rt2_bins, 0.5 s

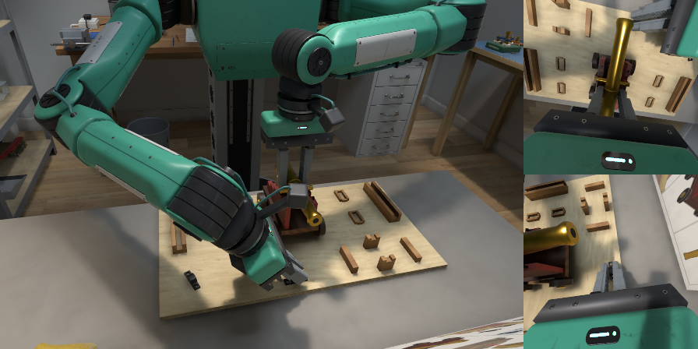R 730 -114 32, 2 64 -77, 100 -3 0, 9. L 595 -75 110, 7 0 -100, -6 -100 -1, 28. Base. Camera 1054 -293 462, -78 27 -57, 30 95 5

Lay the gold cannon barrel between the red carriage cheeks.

0 128 128 128 128 128 128 254 128 128 123 128 128 128 252 128 128 128
